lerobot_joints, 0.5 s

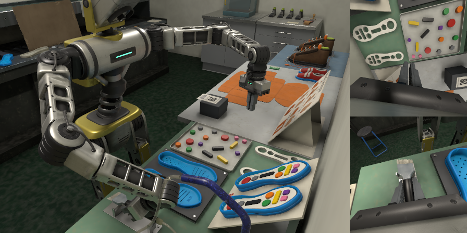R joints 73 34 -112 71 -69 96 -150, 335 -240 844, -72 -6 -69, -8 100 0, 21. L joints 90 55 -92 92 90 -88 107, 480 298 1016, 0 -1 -100, -94 34 -1, 5. Torso joints 478. Base. Camera 806 -603 1512, -53 68 -51, 79 61 -1
{"right_j1.pos": 73.0, "right_j2.pos": 33.7, "right_j3.pos": -111.9, "right_j4.pos": 71.4, "right_j5.pos": -68.7, "right_j6.pos": 95.5, "right_j7.pos": -149.6, "right_grip.pos": 19, "left_j1.pos": 90.0, "left_j2.pos": 55.2, "left_j3.pos": -91.5, "left_j4.pos": 91.8, "left_j5.pos": 90.1, "left_j6.pos": -88.1, "left_j7.pos": 106.7, "left_grip.pos": 5, "t1.pos": 478.5, "forward.pos": 0.0, "left.pos": 0.0, "turn_left.pos": 0.0}

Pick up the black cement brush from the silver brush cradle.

{"right_j1.pos": 80.0, "right_j2.pos": 34.9, "right_j3.pos": -110.2, "right_j4.pos": 88.7, "right_j5.pos": -78.0, "right_j6.pos": 85.5, "right_j7.pos": -134.1, "right_grip.pos": 0, "left_j1.pos": 90.0, "left_j2.pos": 55.2, "left_j3.pos": -91.5, "left_j4.pos": 91.8, "left_j5.pos": 90.1, "left_j6.pos": -88.1, "left_j7.pos": 106.7, "left_grip.pos": 7, "t1.pos": 478.7, "forward.pos": -0.1, "left.pos": 0.0, "turn_left.pos": 0.0}
